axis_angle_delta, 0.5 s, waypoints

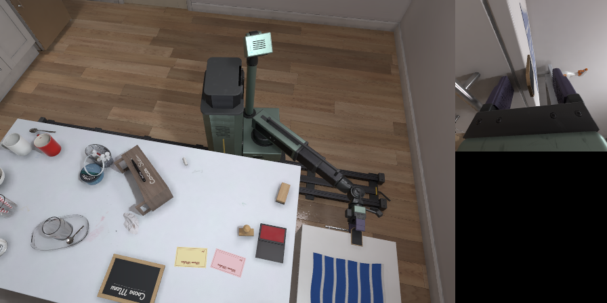R 455 -592 113, -16 -99 0, 0 0 100, 72. Base. Camera -90 -958 1426, -5 51 -86, 100 5 -3

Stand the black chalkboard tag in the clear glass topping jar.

gripper: 0.3
base: 0.0 0.0 0.0
